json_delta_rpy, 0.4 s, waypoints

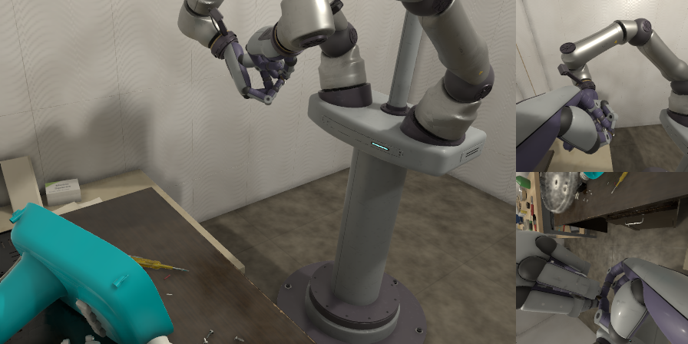R 461 38 1000, -68 73 -4, 40 33 -85, 0, tips 17 42 113, 24 57 114, 5 32 79, -11 28 71. L 488 40 1030, -54 -24 -81, -17 97 -17, 6, tips 17 -39 137, 23 -63 138, 6 -61 138, -11 -28 73. Camera 1171 747 1340, -58 -65 -49, -76 65 5

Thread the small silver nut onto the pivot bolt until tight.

{"right": {"position": {"x": -0.1, "y": 0.4, "z": -0.1}, "thumb": {"thumb_x": 0.7, "thumb_y": 3.2, "thumb_z": -3.1}, "index": {"index_x": 0.0, "index_y": -2.8, "index_z": -1.4}, "middle": {"middle_x": 0.0, "middle_y": 0.0, "middle_z": 0.4}, "ring": {"ring_x": 0.0, "ring_y": 0.0, "ring_z": -0.2}}, "left": {"position": {"x": 0.7, "y": -2.0, "z": 0.5}, "rotation": {"roll": 23.7, "pitch": 2.5, "yaw": 34.8}, "grip": 0.17, "thumb": {"thumb_x": 0.0, "thumb_y": 4.6, "thumb_z": 0.0}, "index": {"index_x": 1.0, "index_y": -5.6, "index_z": 0.0}, "middle": {"middle_x": 0.0, "middle_y": -7.8, "middle_z": -0.9}, "ring": {"ring_x": 0.1, "ring_y": -2.0, "ring_z": 12.7}}}
